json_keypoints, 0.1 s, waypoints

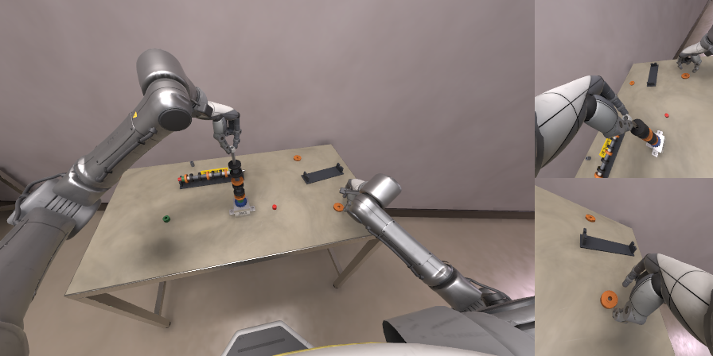R 518 -398 809, 4 8 -100, 90 -44 1, 32, tips 13 18 134, 16 84 136, 7 47 80, -11 44 71. L 585 1 1079, -6 -6 -100, -72 69 0, 4, tips 16 -36 135, 17 -63 135, 7 -49 68, -11 -47 60. Base. Camera 134 -16 1403, 68 -13 -72, -19 -98 0
{"right": {"points": [512.8, -407.6, 928.0, 495.0, -386.9, 808.4, 541.2, -409.8, 808.7], "thumb": [13.2, 17.9, 134.1], "index": [16.3, 83.8, 135.6], "middle": [7.0, 47.5, 79.8], "ring": [-10.7, 43.6, 71.4]}, "left": {"points": [592.7, 8.5, 1198.3, 577.0, 9.3, 1078.7, 594.0, -7.0, 1078.7], "thumb": [16.2, -36.5, 134.5], "index": [17.0, -63.4, 135.2], "middle": [6.7, -49.2, 67.6], "ring": [-10.8, -47.0, 60.1]}, "base": [0.0, 0.0, 0.000]}

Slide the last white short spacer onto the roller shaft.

{"right": {"points": [512.8, -407.7, 928.0, 495.1, -387.1, 808.4, 541.0, -409.9, 808.7], "thumb": [13.1, 18.6, 134.1], "index": [16.3, 83.1, 135.6], "middle": [7.0, 47.5, 79.9], "ring": [-10.7, 43.3, 70.8]}, "left": {"points": [592.5, 8.4, 1190.7, 578.1, 7.9, 1071.1, 592.7, -5.8, 1071.1], "thumb": [16.2, -54.5, 128.5], "index": [20.5, -46.0, 129.5], "middle": [6.6, -49.2, 67.4], "ring": [-10.8, -47.1, 60.1]}, "base": [0.3, 0.2, 0.000]}
